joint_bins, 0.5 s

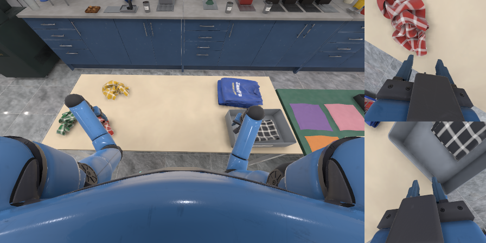R joints 21 1 118 1 -107 13, 438 -351 165, 20 -5 -98, -55 -83 -7, 35. L joints 39 23 89 -1 -106 -14, 472 537 169, 8 8 -99, 42 -91 -4, 60. Torso joints 760. Base. Head 0 62. Camera 95 0 867, 47 0 -88, 0 -100 0

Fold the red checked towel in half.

111 115 140 133 135 166 96 138 141 107 130 127 181 162 128 128 128 128 128 128
